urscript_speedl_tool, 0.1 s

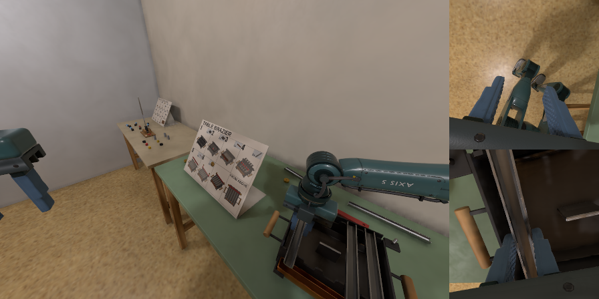R 215 402 269, 0 100 0, 80 0 -60, 22. L -324 195 162, 0 100 0, 89 0 45, 50. Base. Camera 508, 0 48 88, 100 0 0

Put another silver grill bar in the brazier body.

speedl(in_tool([-0.002, -0.001, 0.010, -0.02, 0.00, -0.03]), a=5) # right
rq_move(170) # right
speedl(in_tool([0.000, 0.000, 0.000, 0.00, 0.00, 0.00]), a=5) # left
rq_move(140) # left
set_base([0.000, 0.000, 0.00])
